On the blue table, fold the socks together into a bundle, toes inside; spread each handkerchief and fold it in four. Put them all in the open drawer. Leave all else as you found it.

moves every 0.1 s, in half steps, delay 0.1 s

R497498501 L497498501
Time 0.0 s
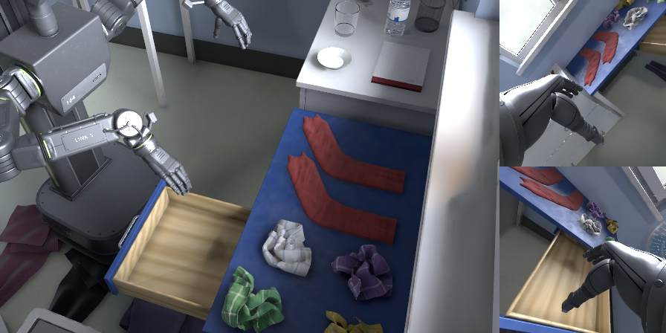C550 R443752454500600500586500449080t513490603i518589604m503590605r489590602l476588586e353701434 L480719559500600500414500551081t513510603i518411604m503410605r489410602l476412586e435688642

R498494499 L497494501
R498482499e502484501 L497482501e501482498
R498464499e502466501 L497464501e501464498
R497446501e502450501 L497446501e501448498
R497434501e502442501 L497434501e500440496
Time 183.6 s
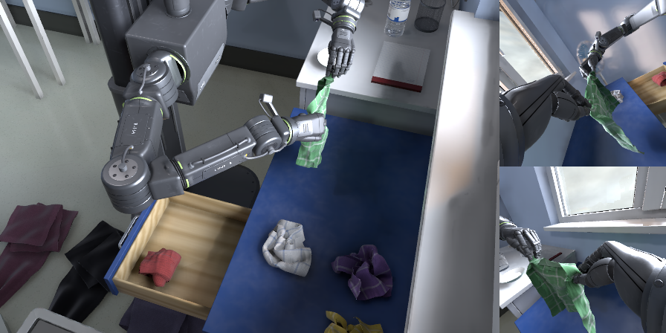C550 R534711467521560577598482488000t512532606i518542605m504540606r489538602l477540592e434692406 L548711509479585452507550586000t511465605i518458606m502458606r489462602l476461592e539706617

hold
hold
hold
R498500499
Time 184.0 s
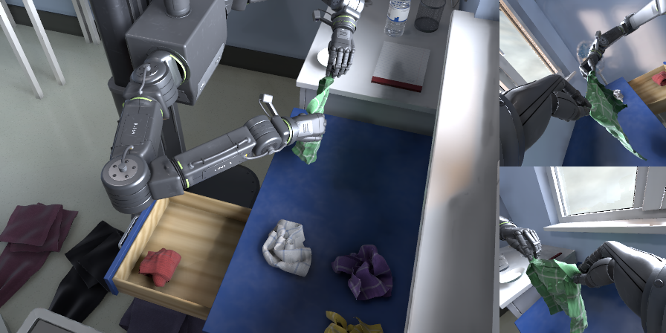C550 R534711467521560577598482488000t512532606i518542605m504540606r489538602l477540592e434692406 L548711509479585452507550586000t511465605i518458606m502458606r489462602l476461592e539706617

hold
hold
hold
hold
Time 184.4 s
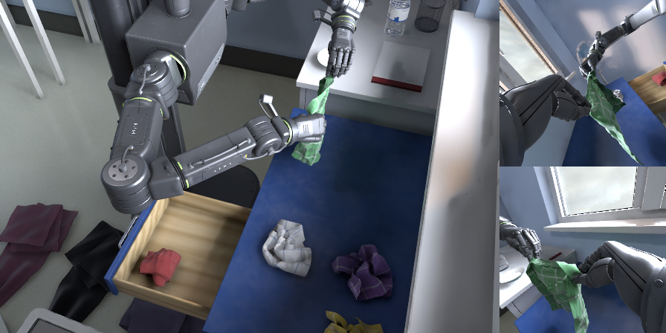C550 R534711467521560577598482487000t512532606i518542605m504540606r489538602l477540592e433692406 L548711509479585452507550586000t511465605i518458606m502458606r489462602l476461592e539706617

hold
hold
hold
hold
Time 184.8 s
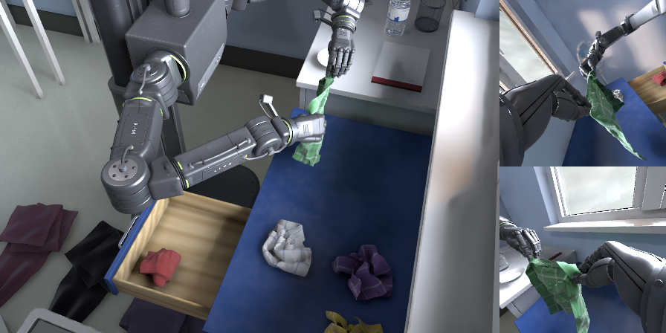C550 R534711467521560577598482487000t512532606i518542605m504540606r489538602l477540592e433692406 L548711509479585452507550586000t511465605i518458606m502458606r489462602l476461592e539706617

hold
hold
hold
hold
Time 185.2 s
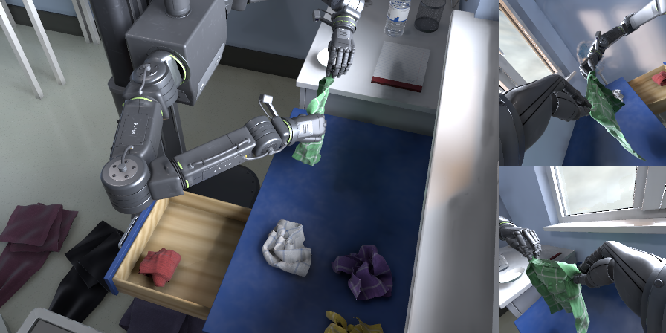C550 R534711467521560577598482487000t512532606i518542605m504540606r489538602l477540592e433692406 L548711509479585452507550586000t511465605i518458606m502458606r489462602l476461592e539706617

R497498501496494500500 L499500502502498501500
R497498501493488500500 L498500503
R496500500488482500500 L499500506503496502500
R496500500485476498500 L498500508504496500500
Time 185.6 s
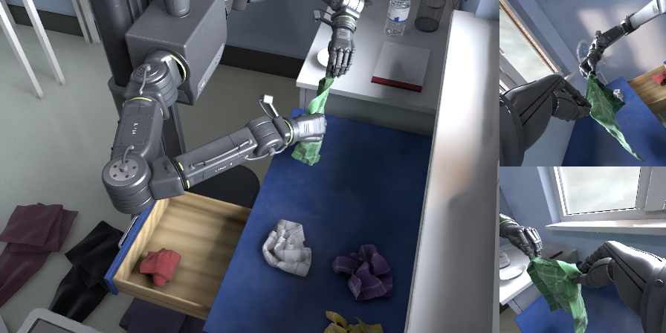C550 R534711467518562576598482492000t512532606i518542605m504540606r489538602l477540592e434692406 L548711509479585452506550587000t511465605i518458606m502458606r489462602l476461592e539706617

R494498499483472497500 L496500510506496501500
R494498499483468497500 L496502510506496501500
R495498497483468497500 L496502510505496503500
R495498497483470497500 L496502510505496503500e498486508
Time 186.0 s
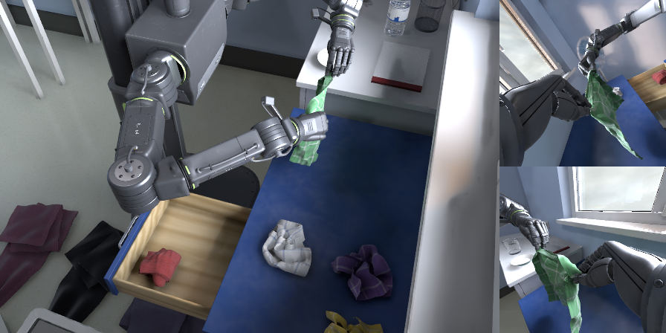C550 R533711466507569572598481509000t512532606i518542605m503540606r489538602l477540592e437693405 L548711510479587455504547588000t511465605i518458606m502457606r489462602l476461592e539705618

R494500499483470497500 L496500510506496501500e498486508
R494500499483470497500 L495500511506496501500
R494498499483470497500 L495502511506496501500
R495498497485470498500 L496502510504496500500
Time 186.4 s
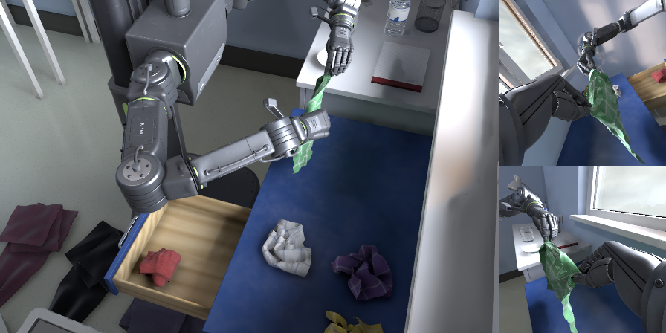C550 R532712466496576565594481527000t512532605i518542606m504540606r489538602l477540592e441692406 L548712512479588457501544590000t511465605i518457606m502457606r489462602l476461592e538703620

R495498497487474499500 L498500508504496500500
R495498497489480498500 L498498508
L499498506
hold
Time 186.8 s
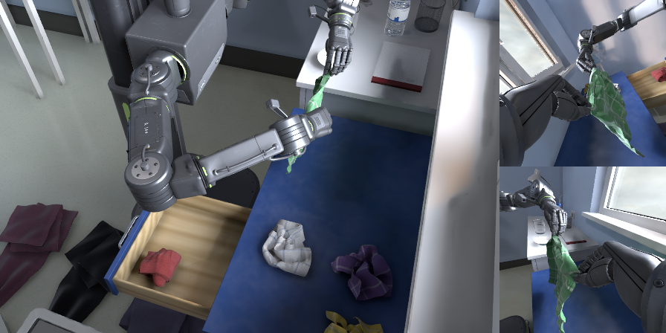C550 R531712465488580559589483542000t512533605i518544606m503541607r489538602l477540592e445692406 L547712513479589458499542591000t511465605i518457606m502457606r489462602l476461592e538702621

hold
hold
hold
hold
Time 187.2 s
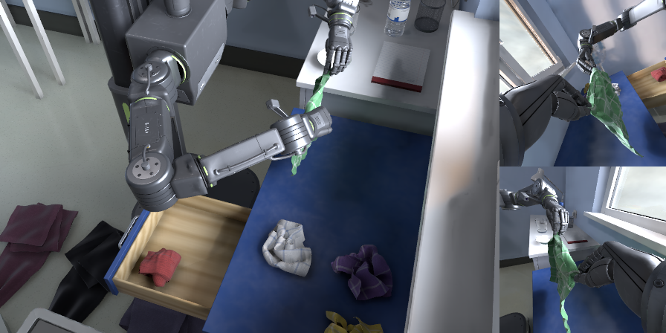C550 R531712465488581558589483543000t512534605i518544606m503541607r489538602l477540592e446692406 L547712513479589458499542591000t511465605i518457606m502457606r489462602l476461592e538702621

hold
hold
hold
hold
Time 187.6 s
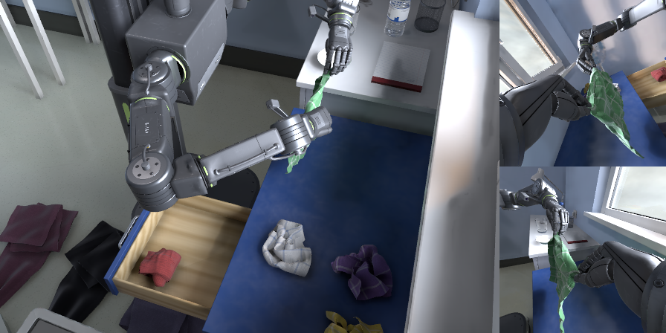C550 R531712465488581558589483543000t512534605i518544606m503541607r489538602l477540592e446692406 L547712513479589458499542591000t511465605i518457606m502457606r489462602l476461592e538702621

hold
hold
hold
hold
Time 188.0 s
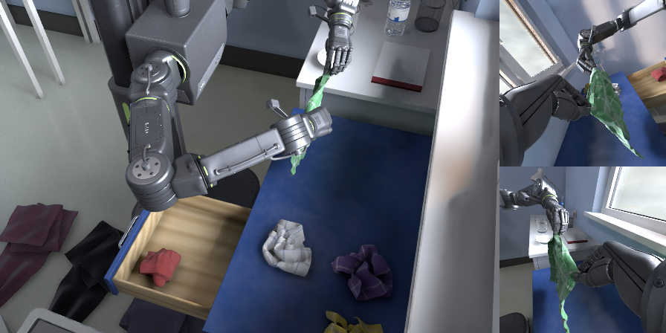C550 R531712465488581558589483543000t512534605i518544606m503541607r489538602l477540592e446692406 L547712513479589458499542591000t511465605i518457606m502457606r489462602l476461592e538702621

hold
hold
hold
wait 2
R487504502498500499500 L488504504502498501500
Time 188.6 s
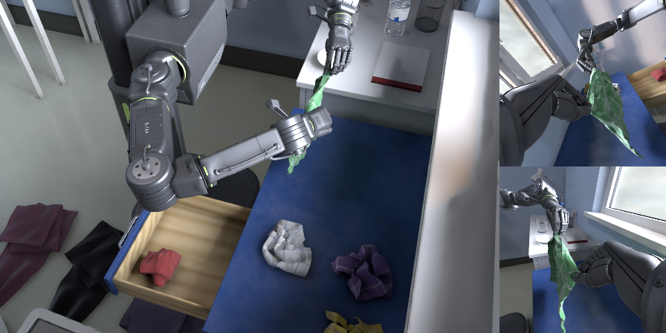C550 R531712465488581558589483543000t512534605i518544606m503541607r489538602l477540592e446692406 L547712513479589458499542591000t511465605i518457606m502457606r489462602l476461592e538702621

R476512504497502498500 L475512506503496499500
R467524508494502499500 L464526506506494499500
R466538510492504498500 L464540506507492500500
R486548503491504499500e484502499 L484550499507492500500
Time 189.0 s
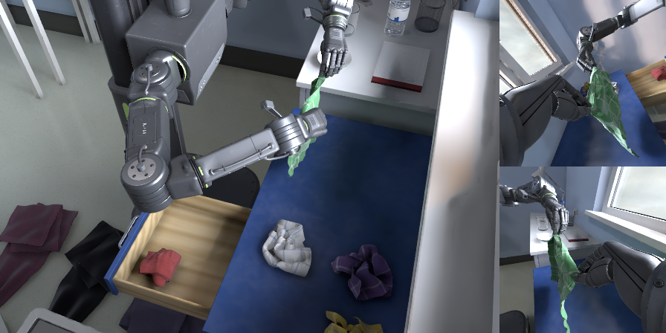C550 R527715466489582556589483543000t512533605i518544606m503541607r489538602l477540592e443692406 L544715513481589460497541591000t511465605i518457606m502457606r489462602l476461592e537702622

R512554496491504499500 L511554493507492500500
R534554486492504498500 L533554488507492500500e510514480
R545552483494504499500 L547552484507492500500e513510475
R548552483494504499500 L548552483506492499500
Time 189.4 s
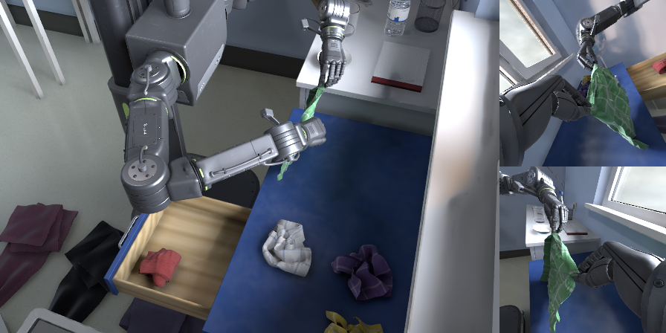C550 R529723465490585552589484542000t512533605i518544606m503541607r489538602l477540592e443693406 L546723512482591462493537593000t511464605i518457606m502457606r489462602l476461592e537704622

R548552483492504498500 L550552484506492499500
R548552483492504498500 L547554484506492499500
R548552483492504498500 L549554485507492500500
R548552483491504499500 L549554485507492500500
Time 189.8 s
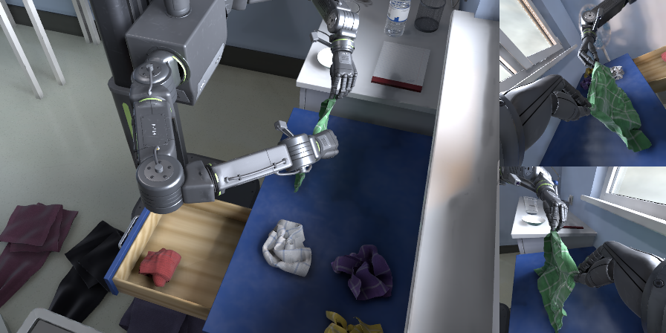C550 R538732462492587549590485541000t512533605i518544606m503541607r489538602l477540592e450694406 L554732509484592464489534593000t511465605i518457606m502457606r489462602l476461592e539706618

R548552483491504499500 L550552484507492500500
R550550484492504498500 L550550484506492499500
R551550482492504498500 L550550484506492499500
R551550482492506498500 L552550485506492499500
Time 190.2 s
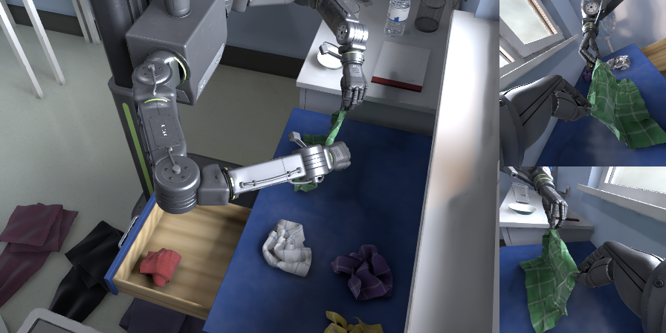C550 R546740459493589546590487541000t513533605i518544606m503541607r489538602l477540592e457697408 L562740506485593467485531594000t511465605i518457606m502457606r489462602l476461592e541709613

R551548482492506498500 L553550483507492500500
R551548482492504498500 L553550483508492498500e513514456
R554546481492504498500 L554548481508492498500e513508456
R554544481491504499500 L554546481507490500500
